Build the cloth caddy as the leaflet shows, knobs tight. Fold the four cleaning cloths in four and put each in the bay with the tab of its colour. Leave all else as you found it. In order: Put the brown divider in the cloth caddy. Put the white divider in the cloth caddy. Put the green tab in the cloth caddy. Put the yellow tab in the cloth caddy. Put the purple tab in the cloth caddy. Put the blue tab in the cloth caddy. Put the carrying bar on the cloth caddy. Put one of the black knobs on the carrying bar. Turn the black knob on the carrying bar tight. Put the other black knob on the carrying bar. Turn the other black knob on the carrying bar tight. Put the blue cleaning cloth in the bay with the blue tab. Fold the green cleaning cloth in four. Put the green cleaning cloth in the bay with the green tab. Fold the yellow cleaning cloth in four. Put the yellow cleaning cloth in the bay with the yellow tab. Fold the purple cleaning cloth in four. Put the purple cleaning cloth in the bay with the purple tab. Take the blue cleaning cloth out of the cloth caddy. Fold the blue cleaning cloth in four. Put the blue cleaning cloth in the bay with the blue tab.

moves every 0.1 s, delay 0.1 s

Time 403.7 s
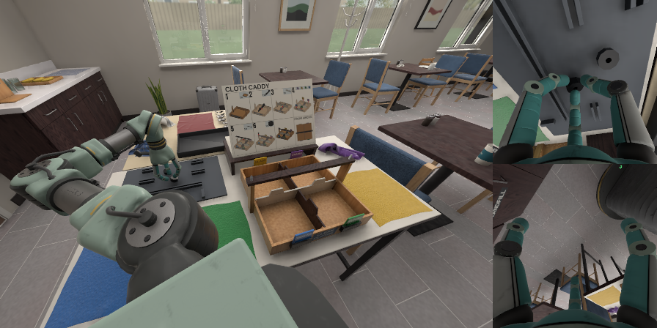C540 R622575181500600500447500585142t500418647i571541647m429541647e581501125 L420624377500600500450500587021t500519647i516491647m484491646e395568312 E558540

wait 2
L500498499t500501500i501499500m499499500
L501497498t500504500i503498500m497498500
L502496498
L503494497t500503500i503498500m497498500
L503494496500503500500t500505500i505498500m495497501
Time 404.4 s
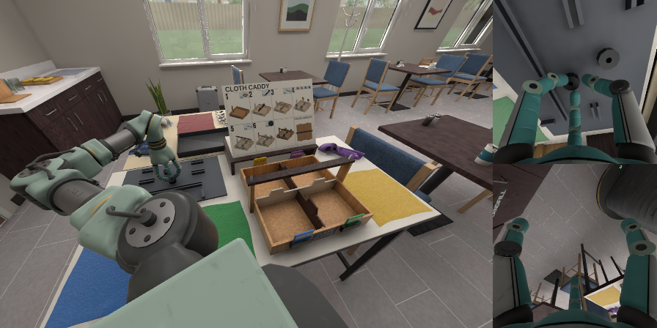C540 R622575181500600500447500585142t500418647i571541647m429541647e581501125 L421624377500600500450500586027t500522647i518489647m481489646e394568312 E558540

L504493496500506500500t500503500i504498500m497498501
L504494495500509500500t500507500i506497500m494496500
L504495496500511500500t500503500i503498500m497498500
L504496496500511500500t500505500i505497500m495497500
L503497497500509500500
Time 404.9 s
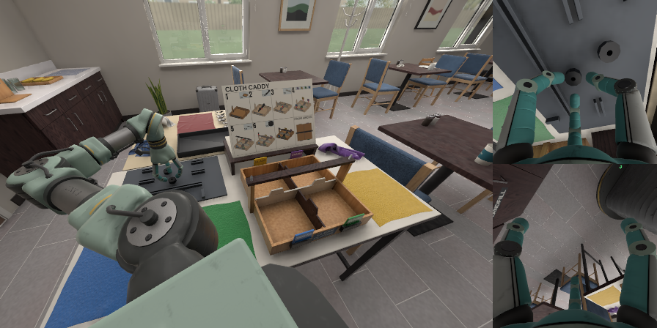C540 R622575181500600500447500585142t500418647i571541647m429541647e581501125 L422622376500600500456500590041t500529647i524486647m476486647e394566311 E558540

hold
L501498498
hold
hold
hold
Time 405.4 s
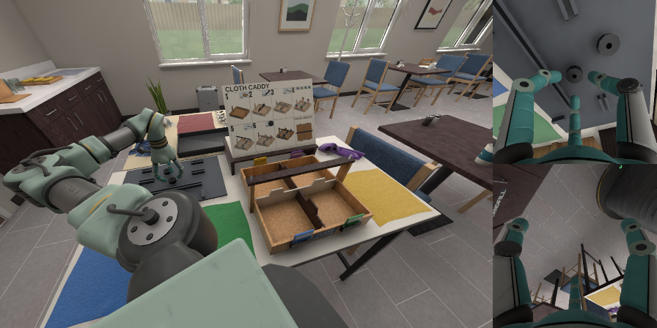C540 R621575181500600500447500585142t500418647i571541647m429541647e581501125 L423622375500600500464500593048t500532647i528484647m473484647e394565311 E558540

L499501499
L498503499i499500500
L497506499
L497508499t500499500i499501500m501501500
L497510498
L497511498t500498500i499501500
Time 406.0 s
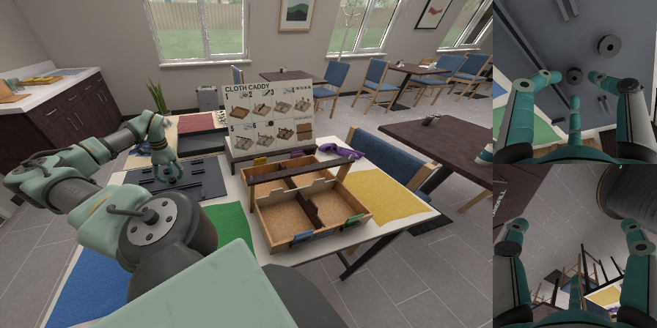C540 R621575181500600500447500585142t500418647i571541647m429541647e581501125 L422624375500600500463500593046t500531647i527484647m473484647e394566311 E558540

L497511499t500499500e500511496
L498511499
L499509499
L499507499
L499504499
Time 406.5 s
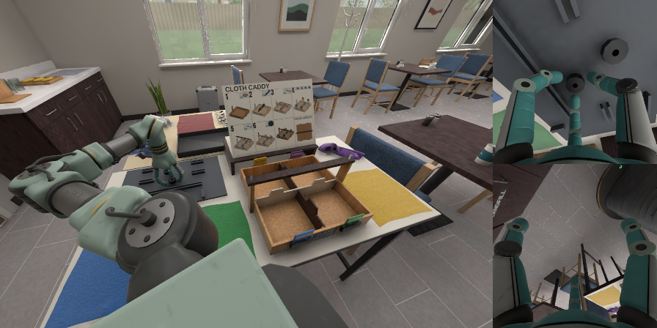C540 R622575181500600500447500585142t500418647i571541647m429541647e581501125 L422628375500600500464500593044t500530647i526485647m473485647e394569311 E558540

L499502499
hold
hold
hold
Lt500495500i496502500m504502500
Lm505503500
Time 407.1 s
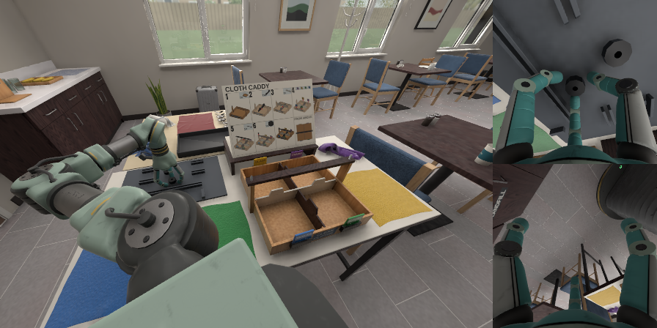C540 R621575181500600500447500585142t500418647i571541647m429541647e581501125 L422629375500600500463500593044t500530647i526485647m473485647e394570310 E558540

Lt500498500i498501500m502501500
Lt500494498i493504498m508504497
Lt500496500i497502500m504502500
Lt500490500i491505500m509505500
Lt500496499i495503498m505503498
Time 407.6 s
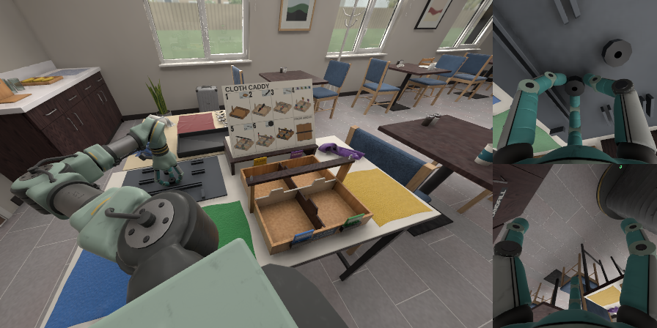C540 R621575181500600500447500585142t500418647i571541647m429541647e581501125 L422629375500600500463500593029t500523646i520488646m481489646e394570310 E558540

Lt500490495i486508492m514509492
Lt500483490i478513485m522513485
Lt500483491i479512487
Lm521511487
hold
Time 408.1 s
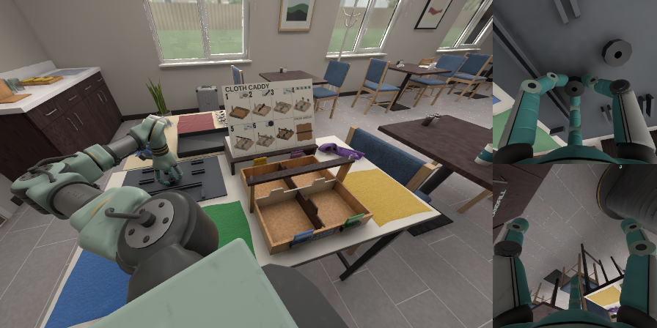C540 R621575181500600500447500585142t500418647i571541647m429541647e581501125 L422629375500600500463500593024t500520646i518490645m482490645e394570310 E558540

hold
Lt500485492i480511488
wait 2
L500497499
L500495499
L500492499
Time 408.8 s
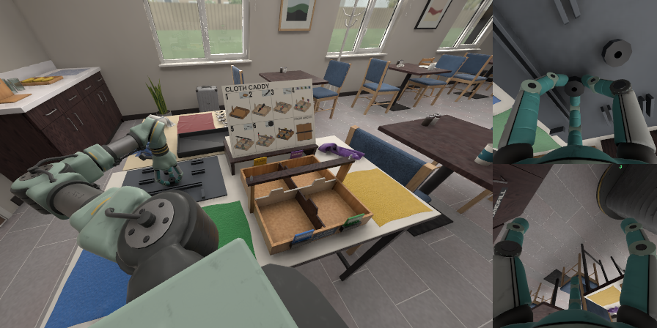C540 R621575181500600500447500585142t500418647i571541647m429541647e581501125 L422629375500600500463500593024t500520645i518490645m483490645e394570310 E558540

L500490499
L499488499
L499488499
L499489499
L500491499
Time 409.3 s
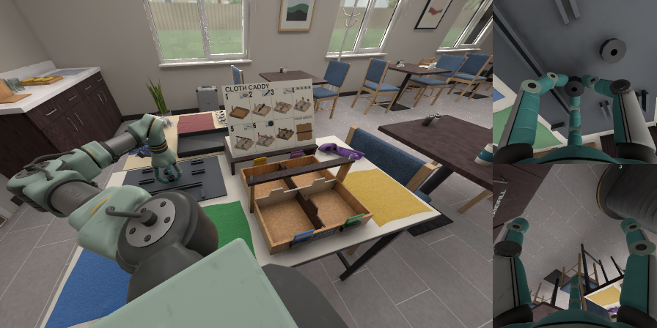C540 R621575181500600500447500585142t500418647i571541647m429541647e581501125 L422625375499600500463500593024t500520645i518490645m483490645e394568311 E558540

hold
hold
hold
hold
L502497499
L506496500500499499500
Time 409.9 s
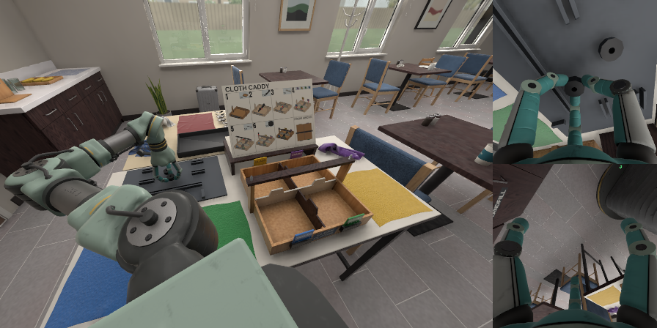C540 R621575181500600500447500585142t500418647i571541647m429541647e581501125 L422624375500600500463500593024t500520645i518490645m483490645e394567311 E558540

L510494500500497499500
L514493501500495500500
L518492501500494500500
L520491502501493500500
L522491502500493500500
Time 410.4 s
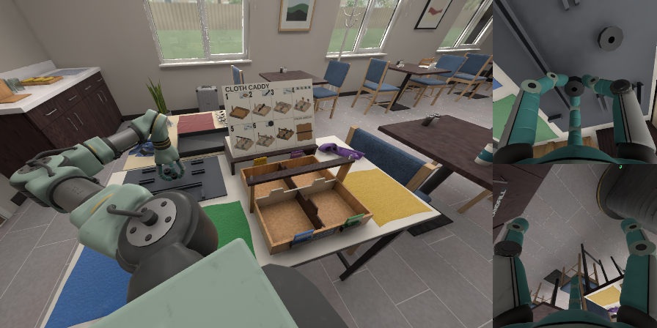C540 R622575181500600500447500585142t500418647i571541647m429541647e581501125 L426622375500600500459500591024t500520645i518490645m483490645e395566313 E558540

L523491502500492500500e507504513
L523490502500492500500
L523490502500492500500
L523490502500493500500
L523490501500493500500
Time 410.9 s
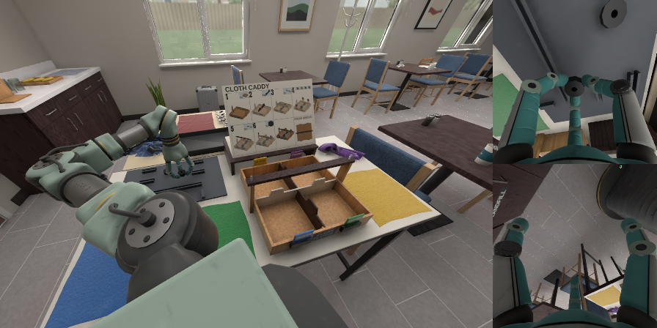C540 R621575180500600500447500585142t500418647i571541647m429541647e581501125 L436619376500600500449500586024t500520645i518490645m483490645e398567318 E558540

L523490501500492500500
L523490501500492500500
L523489500500492500500
L523489498500492500500
L523489496500492500500
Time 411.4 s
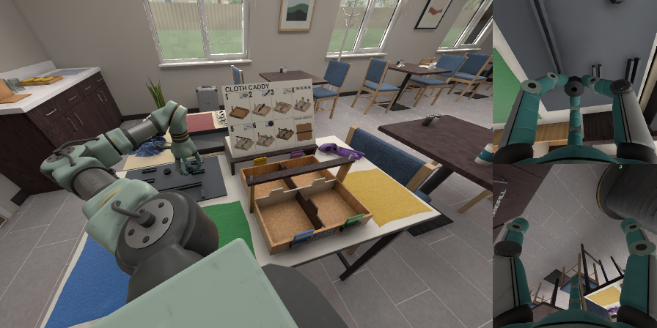C540 R621575180500600500447500585142t500418647i571541647m429541647e581501125 L445616377500600500441500581024t500520645i518490645m483490645e401566324 E558540

L523489494501492499500
L522489493501492499500
L522489492500493499500e508502511
L522489492500493500500e509503512
L522489492500493500500
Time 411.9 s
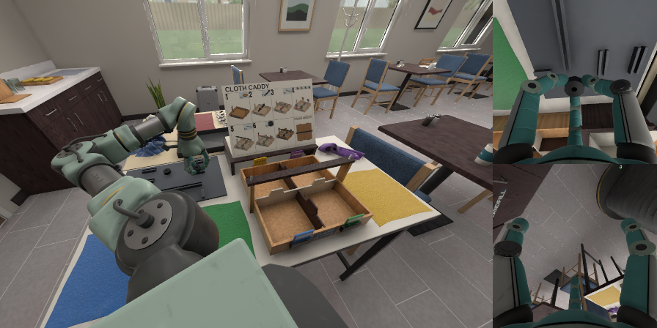C540 R621575180500600500447500585142t500418647i571541647m429541647e581501125 L453612375500600500433500574024t500520645i518490645m483490645e403567327 E558540

L522489493500492500500i480510488m521510487
L522489493500492500500
L522488492500492500500
L522488492500492500500
L522488492500492500500e509490513
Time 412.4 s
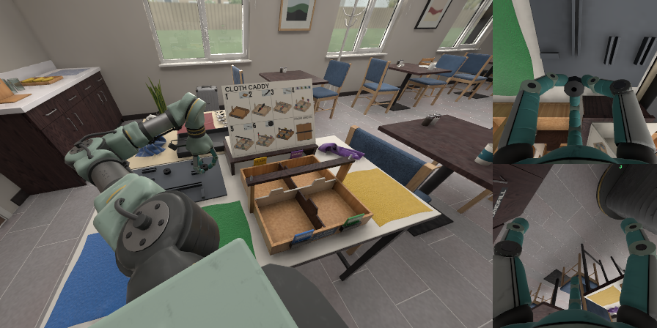C540 R621575180500600500447500585142t500418647i571541647m429541647e581501125 L462608372500600500426500567024t500520645i518490645m483490645e407566332 E558540

L522489492500492500500e511492514
L522489492500492500500e511492514
L522489492500492500500
L522489492500492500500
L522489492500492500500
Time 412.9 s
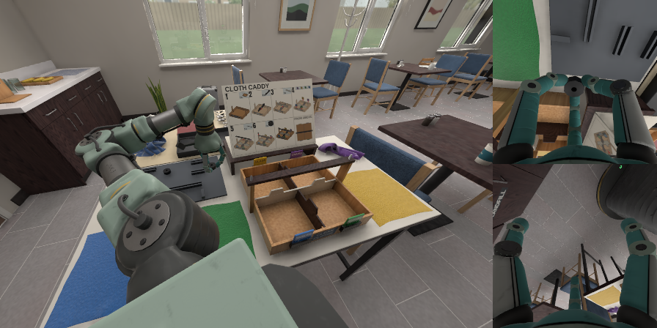C540 R621575180500600500447500585142t500418647i571541647m429541647e581501125 L469605370500600500420500560024t500520645i518490645m483490645e410564336 E558540

L521488492500492499500
L520487491500492499500
L519486490500492500500
L518485489500491500500
L517484489500491500500i479509488
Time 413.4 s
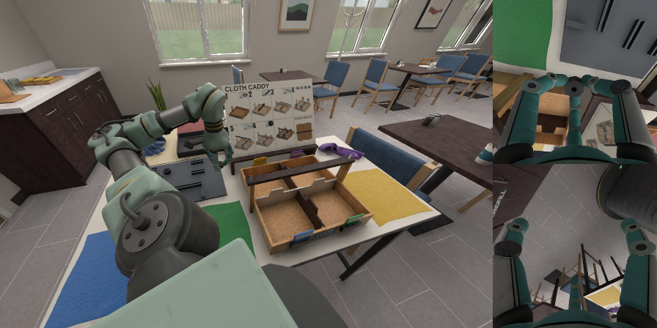C540 R621575180500600500447500585142t500418647i571541647m429541647e581501125 L477601367500600500414500551024t500520645i518490645m483490645e415562341 E558540

L517483489500491500500
L517483489500491500500
L517482489500491500500
L516483489500491500500
L516483489500491500500
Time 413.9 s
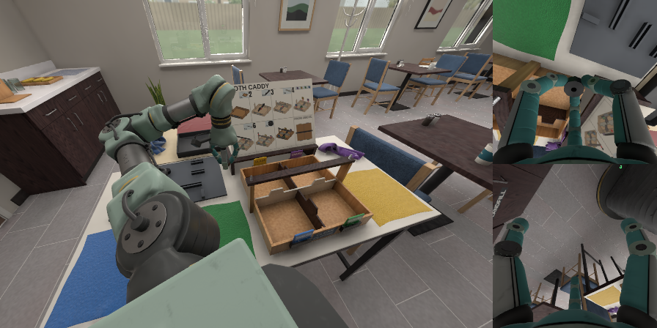C540 R621575180500600500447500585142t500418647i571541647m429541647e581501125 L484595363500600500408500540024t500520645i518489645m483490645e420560346 E558540

L516483488500491500500
L517483488500491500500
L517483488500491500500
L516483489500491500500
L516483489500491500500
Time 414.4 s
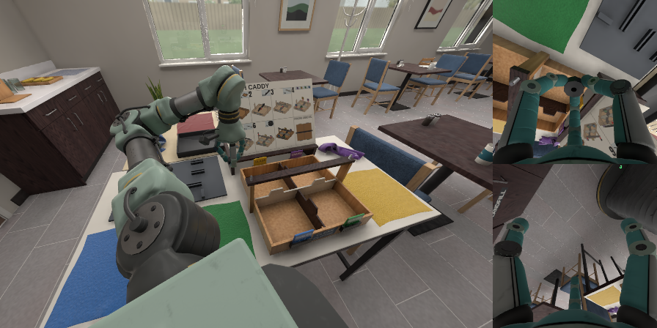C540 R621575180500600500447500585142t500418647i571541647m429541647e580501125 L491588359500600500404500528024t500520645i518489645m483490645e427556351 E558540

L516483489500491499500
L516484488500491499500
L516486486500490500500
L515489484500490500500
L514492482500489500500
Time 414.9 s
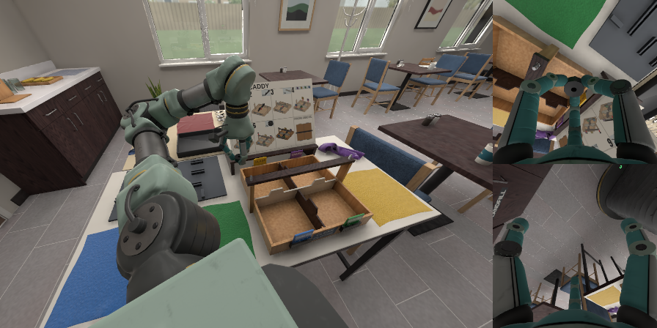C540 R621575180500600500447500585142t500418647i571541647m429541647e580501125 L497583354500600500401500516024t500520645i518489645m483490645e433552355 E558540

L513495480500489500500
L512497479500488500500
L512498478500488500500
L511499478499488500500
L511500479499490500500
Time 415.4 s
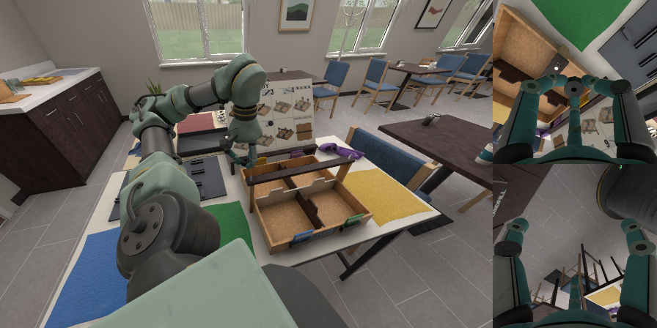C540 R621575180500600500447500585142t500418647i571541647m429541647e580501125 L502582347500600500400500501024t500520645i518489645m483490645e438549357 E558540

L509502481499491499500
L507504484
L504506487
L502506491500499500500
L501505494
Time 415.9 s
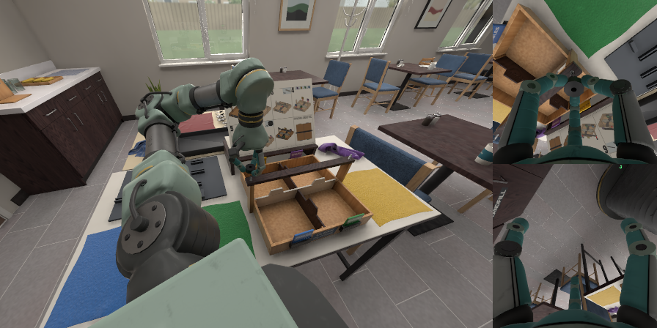C540 R621575180500600500447500585142t500418647i571541647m429541647e580501125 L505584341500600500400500493024t500520645i518489645m483490645e441548358 E558540

L501503496
hold
Lt500486493i479511488m522510487
hold
hold
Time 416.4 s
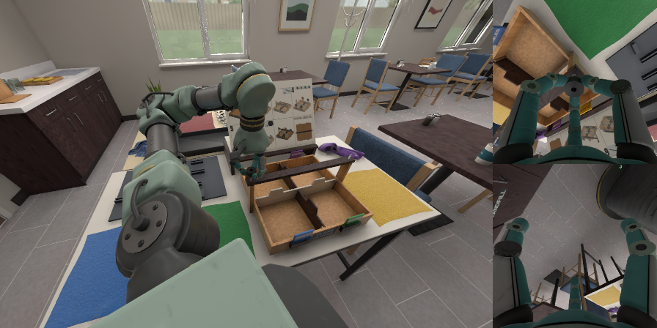C540 R621575180500600500447500585142t500418647i571541647m429541647e580501125 L505585340500600500400500493024t500520645i518489645m483489645e442548359 E558540

hold
L499500499
hold
L499501499
L499501499
L499502499
L499502499
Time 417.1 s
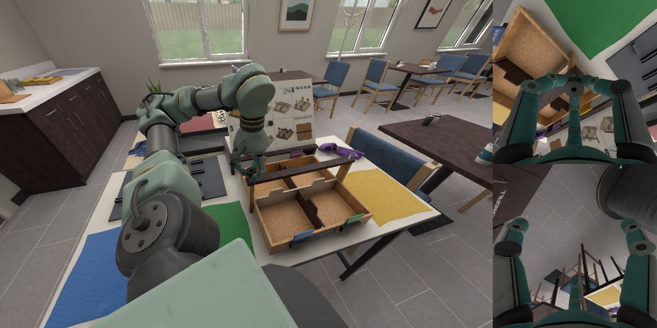C540 R621575180500600500447500585142t500418647i571541647m429541647e580501125 L505586340500600500400500493024t500520645i518490645m483489645e441549359 E558540

L499502499
hold
L499501499
hold
hold
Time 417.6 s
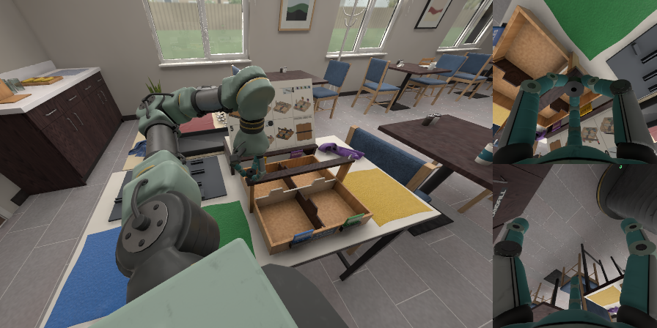C540 R621575180500600500447500585142t500418647i571541647m429541647e580501125 L505587340500600500400500493024t500520645i518490645m483489645e441549358 E558540

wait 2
L499500499
L499501499
hold
L499501499
hold
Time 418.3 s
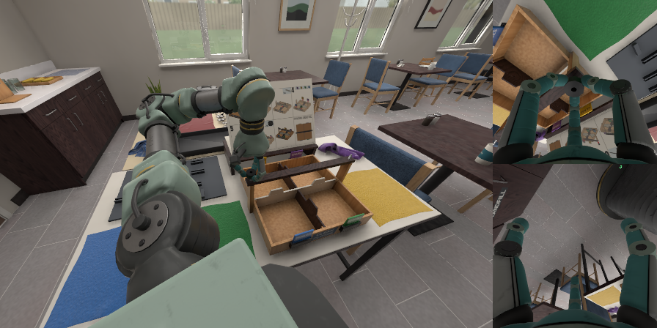C540 R621575180500600500447500585142t500418647i571541647m429541647e580501125 L505587340500600500400500493024t500520645i518490645m483489645e441549358 E558540

L499500499
hold
Li478509488m522511487
hold
hold
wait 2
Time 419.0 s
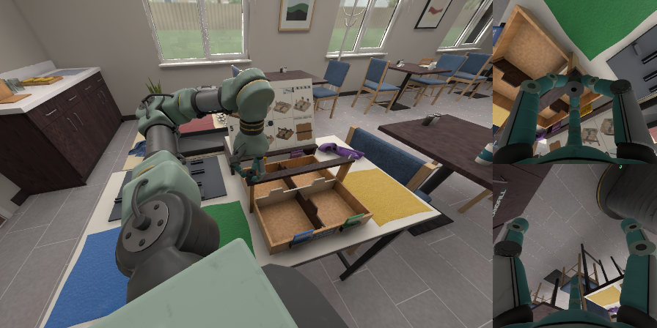C540 R621575180500600500447500585142t500418647i571541647m429541647e580501125 L505588340500600500400500493024t500520645i518489645m483490645e441549358 E558540

L499500499
L499501499
hold
L499501499
hold
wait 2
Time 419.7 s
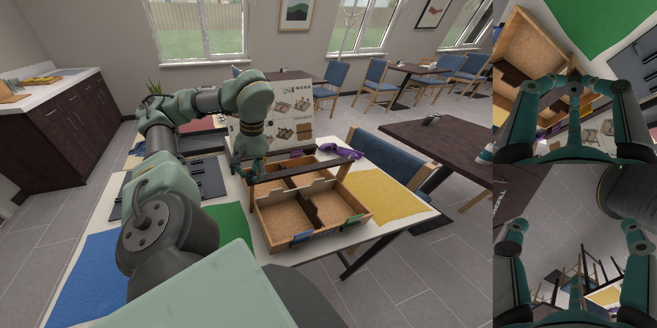C540 R621575180500600500447500585142t500418647i571541647m429541647e580501125 L505588340500600500400500493024t500520645i518489645m483490645e441549358 E558540

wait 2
L500500499
hold
L500501499
L499501499
L499501499i479511488
hold
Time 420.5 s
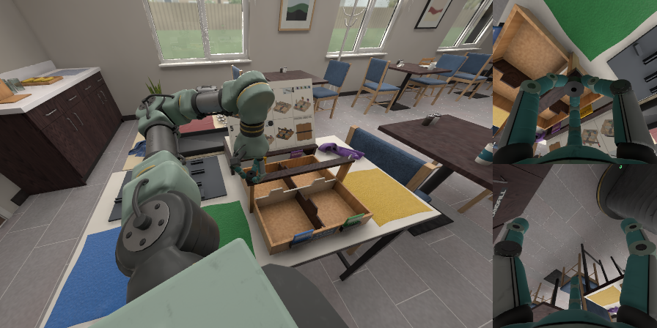C540 R621575180500600500447500585142t500418647i571541647m429541647e580501125 L505589340500600500400500493024t500520645i518489645m483490645e441550358 E558540

hold
hold
L499500499
hold
L499501499
hold
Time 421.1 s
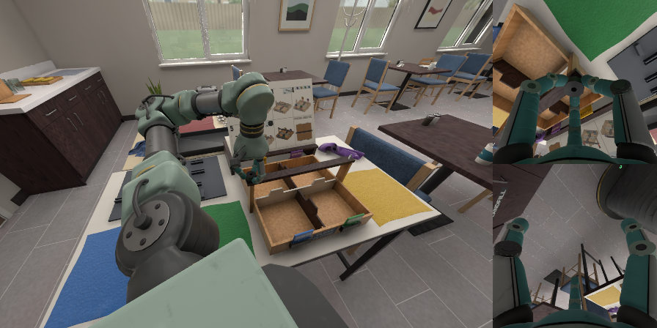C540 R621575180500600500447500585142t500418647i571541647m429541647e580501125 L505589340500600500400500493024t500520645i518489645m483490645e440550358 E558540

L499501499
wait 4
L499500499
hold
L499501499
L499502499
hold
L499502499
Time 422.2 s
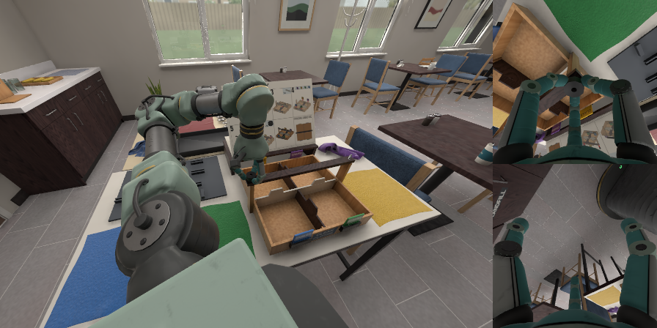C540 R621575180500600500447500585142t500418647i571541647m429541647e580501125 L505590340500600500400500493024t500520645i518489645m483490645e440550358 E558540

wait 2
L499501499500509500500t500486494i479510488m523510486
L500501499500521500500
L500500499500538500500
L500500499500551500500
L500500499500561500500
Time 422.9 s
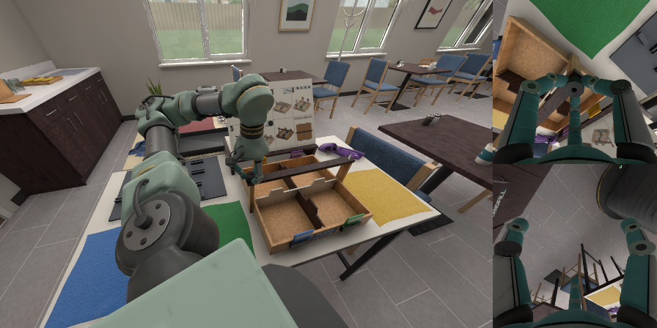C540 R621575180500600500447500585142t500418647i571541647m429541647e580501125 L506590340500600500402500522024t500520645i517489645m482490645e440550358 E558540

L500501499500565500500
L500501499500567500500e501497499
L500501499500568500500
L500500499500568500500
L500500499500569500500
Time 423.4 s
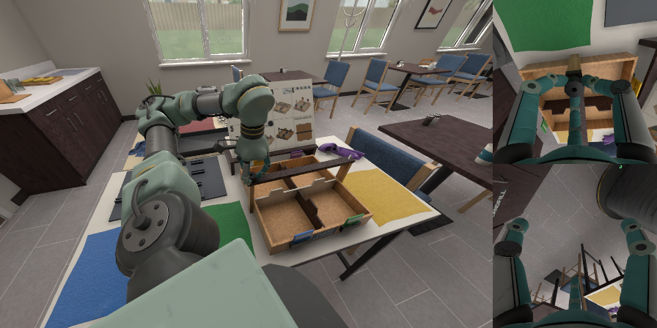C540 R621575180500600500447500585142t500418647i571541647m429541647e581501125 L506590340500600500451500587024t500520645i517489645m482490645e441550358 E558540

L500500498500569500500
L500501498500569500500
L500501498500568499500
L500500498499568500500
L499500498499568500500m523508487
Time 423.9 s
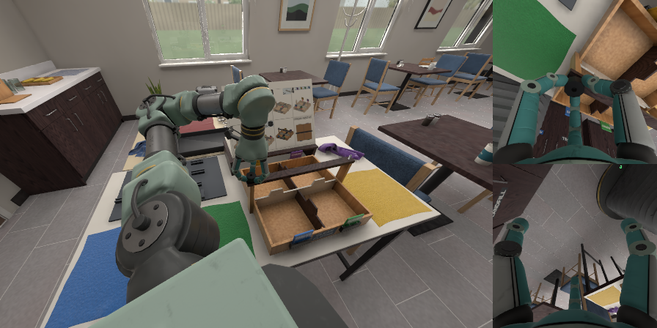C540 R621576180500600500447500585142t500418647i571541647m429541647e580501125 L506591340500600500536500593024t500520645i518489645m483490645e441550358 E558540

L499500498499567500500
L499501498500559500500
L499500498500548500500
L499500498500532500500
hold
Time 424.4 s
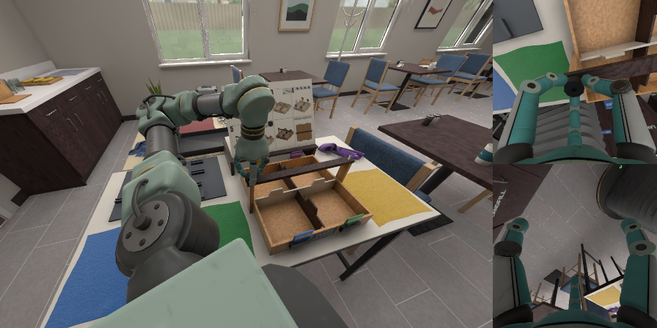C540 R621576180500600500447500585142t500418647i571541647m429541647e580501125 L506591340500600500588500547024t500520645i518489645m483490645e441550358 E558540

hold
hold
hold
hold
L499500499499509500500
L499500499499519500500
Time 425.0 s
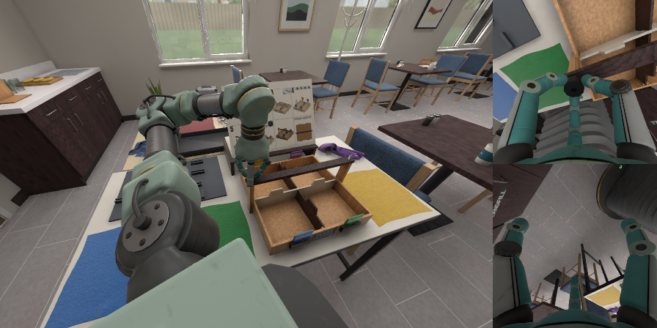C540 R621576180500600500447500585142t500418647i571541647m429541647e580501125 L506591340500600500591500541024t500520645i518489645m483490645e441550358 E558540

L499500498499534500500
L499500498500546500500
L499500498500555500500
L499500498500560500500
L499500498500561500500
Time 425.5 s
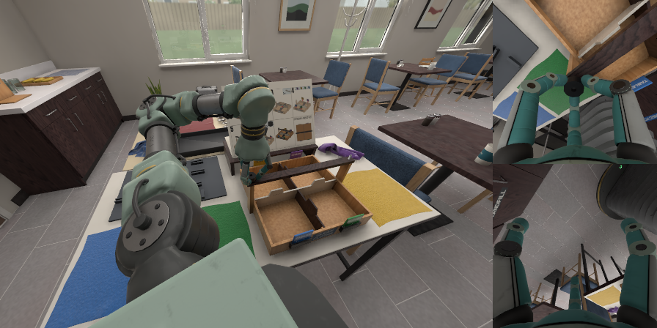C540 R621576180500600500447500585142t500418647i571541647m429541647e580501125 L506591340500600500600500502024t500520645i518489645m483489645e441550358 E558540

L499500498500562500500
L499500499500562500500
L499500499499562500500
L498500499499562500500
L499500499499562500500
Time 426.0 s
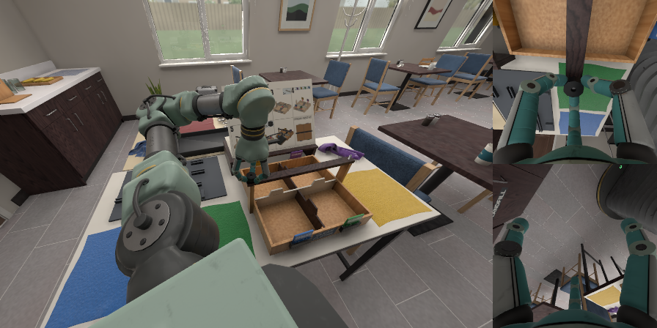C540 R621576180500600500447500585142t500418647i571541647m429541647e580501125 L506591340500600500566500425024t500519645i518489645m483489645e441550358 E558540

L498500499500562500500
L499500499500562500500
L499500499500562500500
L499500500500562500500
L499500500500562500500
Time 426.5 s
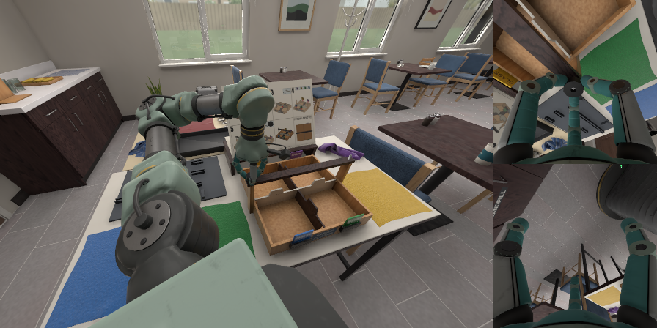C540 R621576180500600500447500585142t500418647i571541647m429541647e581501125 L506591340500600500501500400024t500519645i518489645m483489645e441550358 E558540

L499500500500560500500
L499500500500553500500
L499500500500543500500
L500500500500528500500
hold
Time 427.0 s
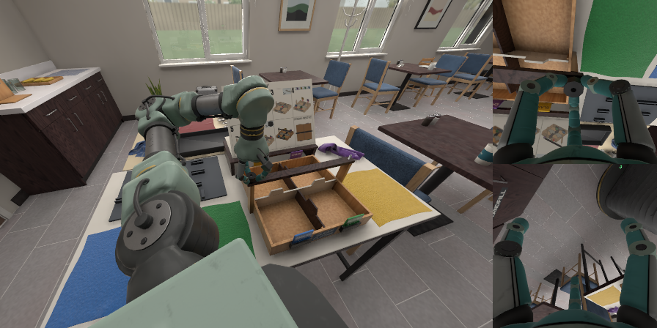C540 R621576180500600500447500585142t500418647i571541647m429541647e581501125 L505591340500600500431500427024t500519645i518489645m483489645e440550358 E558540

L500500499500507500500
hold
hold
hold
L500499499t500490495i484509492m517508491
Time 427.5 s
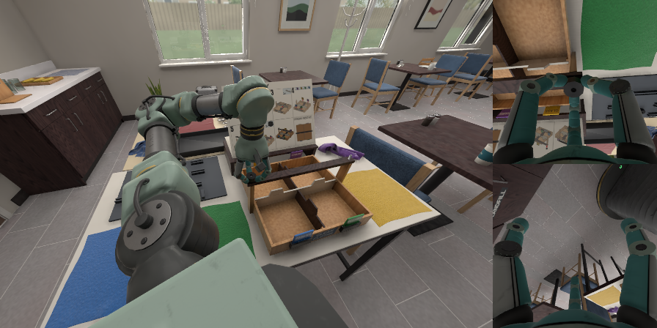C540 R621576180500600500447500585142t500418647i571541647m429541647e581501125 L506591340500600499425499434025t500520645i518489645m482489645e440550358 E558540

Lt500497499i494503498m506503498
Lt500501500i501500500m499500500
Lt500502500i502499500m499499500
Lt500503500i503498500m498498500
Lt500504500i503498500m498498500
Lt500507501i505498501m495497501
hold
L499498499501498500500t500504501i503499501
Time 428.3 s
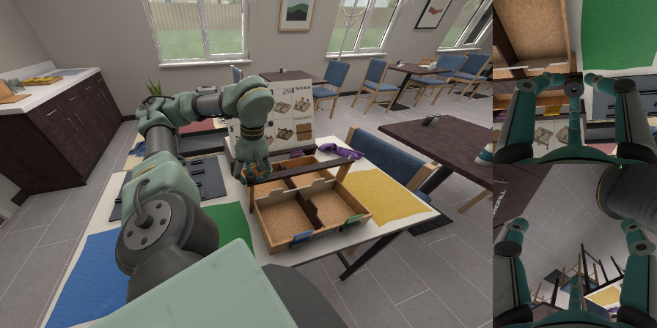C540 R621576180500600500447500585142t500418647i571541647m429541647e580501125 L506591340500600500425500434039t500527646i523486646m476485646e440550358 E558540

L499498499501490500500i502499501
L499498499500478500500t500501500m499500500
L499498499500460500500t500501500
L499499499500445500500i501500500
L499499499500435500500
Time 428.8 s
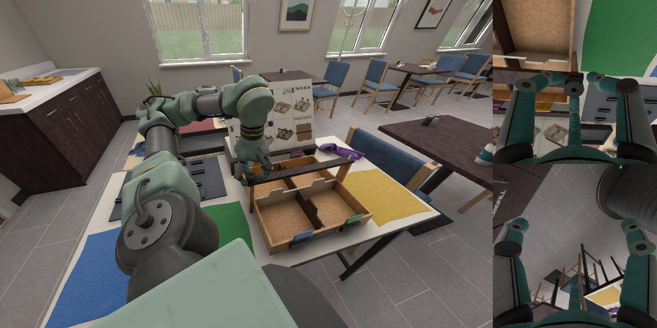C540 R621576180500600500447500585142t500418647i571541647m429541647e580501125 L506591340500600500443500418043t500529647i525485647m475485646e441550358 E558540

L500499499500430500500m499500500
L500499499500428500500
L500499499501427500500
L500499500501427500500
L500499500501427500500
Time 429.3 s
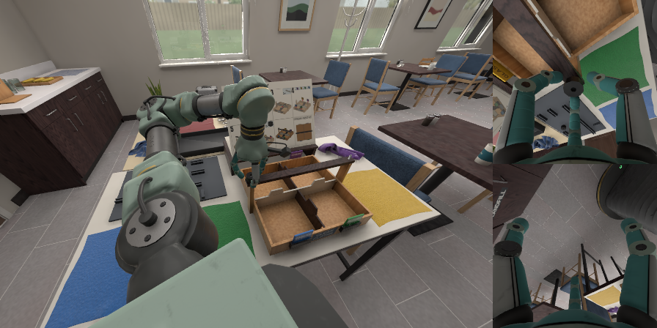C540 R621576180500600500447500585142t500418647i571541647m429541647e580501125 L506591340500600500529500404044t500530647i526485647m474485646e441551358 E558540

L500499500500428500500
L500499499500428500500
L500499499500427500500
L499499499501427500500
L499499500501427500500
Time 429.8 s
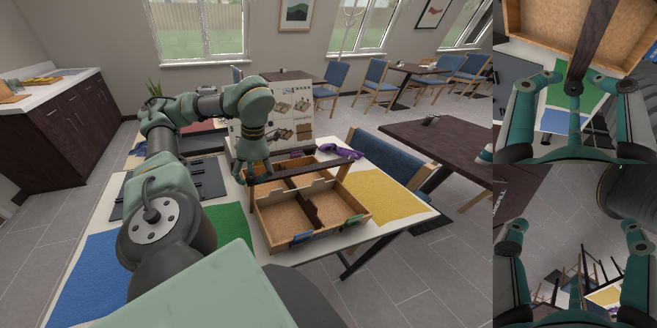C540 R621576180500600500447500585142t500418647i571541647m429541647e580501125 L506591340500600500594500467044t500530647i526485647m474485646e441551359 E558540

L499499500501427500500
L500499500500427500500
L499499500500427500500e500499499
L499499500500427500500
L499498500501427500500
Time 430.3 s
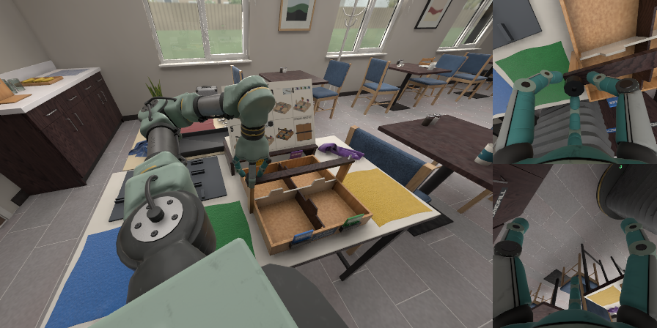C540 R621576180500600500447500585142t500418647i571541647m429541647e580501125 L506591340500600500582500557044t500530647i526485647m474485646e441551359 E558540

L499498500501427500500
L499499500501427500500
L499499500500428500500
L499499499500428500500
L498499499500427500500
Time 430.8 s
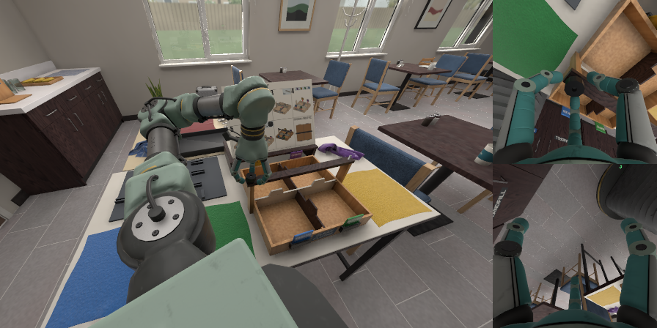C539 R618577184500600500447500585142t500418647i571541647m429541647e578502129 L502592344500600500502500600044t500530647i526485647m474485646e437552361 E558540

L498499499500427500500
L498499499500427500500
L498499499500427500500
L499499499500427500500
L499499499500429500500
